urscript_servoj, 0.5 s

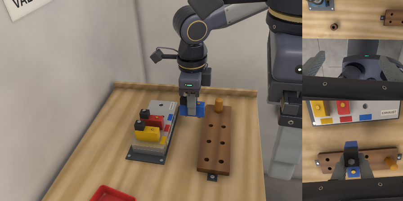R joints -13 37 10 78 -25 75 26, 516 -99 114, -1 0 -100, 7 -100 0, 23. L joints -35 5 -7 79 -18 105 24, 358 178 329, 0 0 -100, 0 -100 0, 110. Torso joints 478. Base. Camera 404 423 540, 32 -74 -60, -94 -33 -10
servoj([-0.2318, 0.6377, 0.1699, 1.3662, -0.4351, 1.3110, 0.4521]) # right
rq_move(201) # right
servoj([-0.6108, 0.0787, -0.1253, 1.3823, -0.3102, 1.8368, 0.4267]) # left
rq_move(0) # left
set_torso([0.478])
set_base([0.000, 0.000, 0.0000])

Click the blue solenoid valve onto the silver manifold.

servoj([-0.1769, 0.8989, 0.1403, 0.8951, -0.4468, 1.4640, 0.2706]) # right
rq_move(255) # right
servoj([-0.6116, 0.0766, -0.1246, 1.3839, -0.3101, 1.8376, 0.4280]) # left
